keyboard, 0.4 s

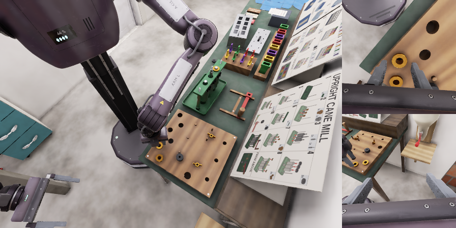R -372 553 26, 82 57 -4, -5 0 -100, 110. L -127 725 273, 0 100 1, 99 0 10, 49. Base. Camera 766, -8 86 51, 100 9 0

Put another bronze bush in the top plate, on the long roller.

L> d1 f10
